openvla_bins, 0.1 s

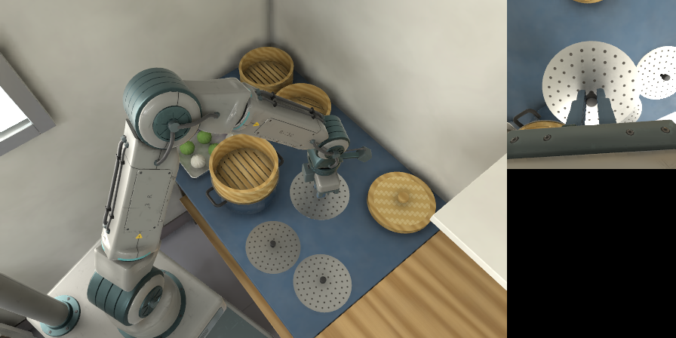R 164 50 995, 7 51 86, 17 84 -51, 15. Camera 1042, -5 -51 -86

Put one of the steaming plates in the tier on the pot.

114 119 125 128 128 128 0
